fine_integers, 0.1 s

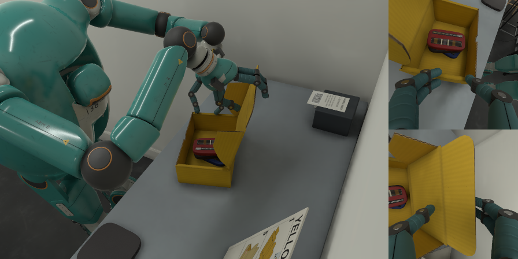R 575 -13 240, 63 22 -75, 77 1 64, 69, tips 0 -44 145, 12 42 146, -12 42 146. L 435 123 86, -2 -59 -81, -99 -12 11, 44, tips 0 31 146, 12 -29 146, -12 -31 147. Base. Camera 618 -698 759, -20 72 -67, 98 20 -8
57504,-1261,24000,17976,19591,8875,6886,0,-4367,14518,1152,4217,14616,-1152,4241,14640,43540,12324,8586,19731,-16925,5219,4445,0,3144,14572,1151,-2947,14621,-1152,-3076,14699,0,0,0

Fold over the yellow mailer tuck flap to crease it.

57366,-1214,23675,16720,18543,9857,6657,0,-4280,14518,1152,4138,14615,-1152,4162,14639,43460,12397,7470,19847,-17105,5269,4305,0,3031,14657,1152,-2954,14648,-1152,-3081,14718,7,0,1
